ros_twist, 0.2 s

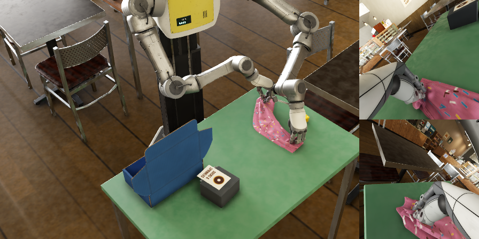R 368 252 26, 0 0 -100, 58 81 0, 0, tips 17 43 134, 26 55 136, 4 53 135, -11 52 131. L 670 212 25, 0 0 -100, -95 32 0, 0, tips 17 -43 135, 27 -54 136, 6 -54 135, -11 -53 132. Base. Camera 1817 -717 1536, -68 25 -69, 40 91 -8

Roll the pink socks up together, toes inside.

right_twist: {linear: {x: 0.000, y: 0.000, z: 0.000}, angular: {x: 0.00, y: 0.00, z: 0.00}}
right_gripper: {position: 0.023}
right_thumb: {thumb_x: -0.019, thumb_y: -0.177, thumb_z: 0.039}
right_index: {index_x: 0.008, index_y: 0.116, index_z: 0.012}
right_middle: {middle_x: -0.004, middle_y: 0.094, middle_z: 0.011}
right_ring: {ring_x: 0.000, ring_y: 0.091, ring_z: 0.002}
left_twist: {linear: {x: 0.000, y: 0.000, z: 0.000}, angular: {x: 0.00, y: 0.00, z: 0.00}}
left_gripper: {position: 0.024}
left_thumb: {thumb_x: -0.025, thumb_y: 0.193, thumb_z: 0.039}
left_index: {index_x: 0.012, index_y: -0.122, index_z: 0.015}
left_middle: {middle_x: 0.005, middle_y: -0.101, middle_z: 0.015}
left_ring: {ring_x: 0.000, ring_y: -0.095, ring_z: 0.006}
cmd_vel: {linear: {x: 0.000, y: 0.000}, angular: {z: 0.00}}
